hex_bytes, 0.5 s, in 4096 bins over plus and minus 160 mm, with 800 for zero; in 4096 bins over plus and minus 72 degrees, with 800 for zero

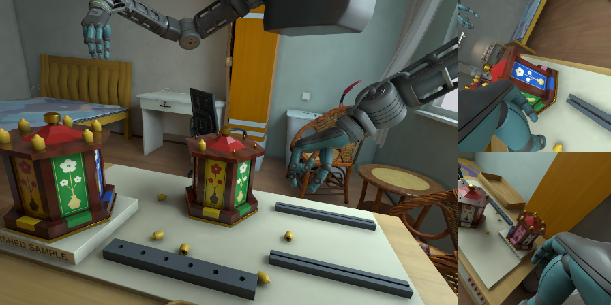R -412 -2 835, 0 100 0, 11 0 -99, 63, tips 15 8 124, 23 86 125, 6 86 126, -10 40 66. L 187 236 485, -20 92 -33, 86 0 -51, 13, tips 15 -27 124, 16 -67 125, 6 -43 74, -10 -40 66. Base. Camera 1143, 3 34 94, 100 -8 0

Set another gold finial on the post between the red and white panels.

8008008008008008005848008008008008008008008008008008008007B184BB0D7FC6C4800DB8800800800800800800800800800800800800800800800
